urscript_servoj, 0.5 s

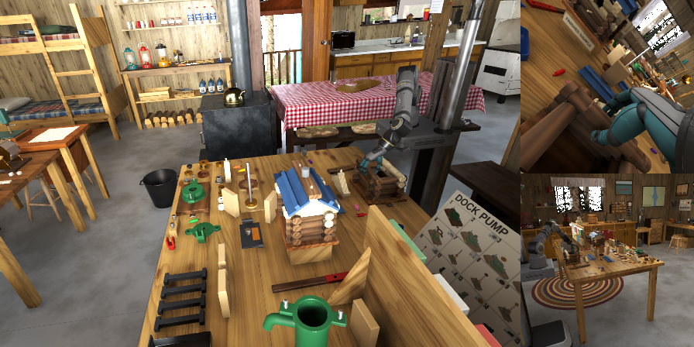R joints -49 50 11 74 -57 48 91, 446 426 915, 1 -1 -100, 100 1 1, 36, tips 12 15 105, 18 63 105, 4 63 105. Torso joints 582. Base. Camera 997 1444 1545, -7 -87 -49, -99 11 -6
servoj([-0.8526, 0.8758, 0.1935, 1.2917, -0.9968, 0.8291, 1.5808])
rq_move(142)
set_thumb([0.012, 0.015, 0.105])
set_index([0.018, 0.063, 0.105])
set_middle([0.004, 0.063, 0.105])
set_torso([0.582])
set_base([0.000, 0.000, 0.0000])

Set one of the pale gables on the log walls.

servoj([-0.8416, 0.8433, 0.2060, 1.2922, -0.9779, 0.8509, 1.5478])
rq_move(110)
set_thumb([0.013, 0.010, 0.104])
set_index([0.018, 0.067, 0.105])
set_middle([0.004, 0.068, 0.105])
